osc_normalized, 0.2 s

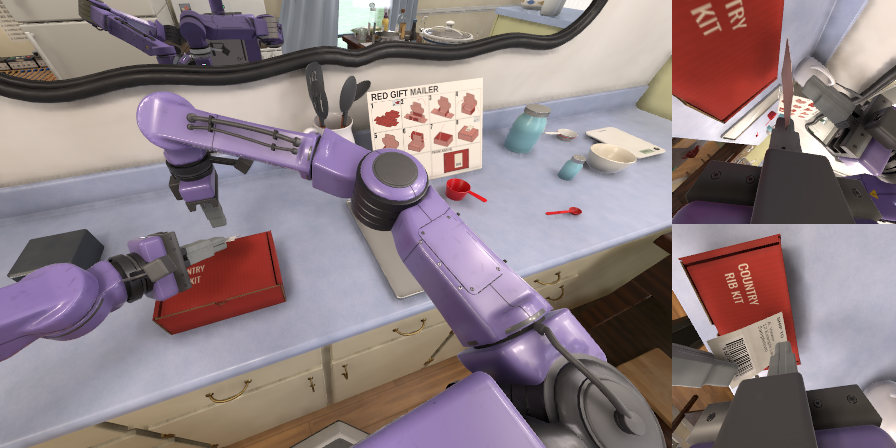R 572 34 166, 1 0 -100, 99 -12 1, 0. L 493 43 179, 48 -78 -40, 57 -7 82, 0. Base. Camera 122 -33 554, 63 -29 -72, -42 -91 0

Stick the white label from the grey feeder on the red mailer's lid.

[-0.021, 0.004, -0.161, 0.000, 0.000, 0.000, 1.00, -0.023, 0.003, -0.080, 0.000, 0.000, 0.000, 1.00, 0.000, 0.000, 0.000]
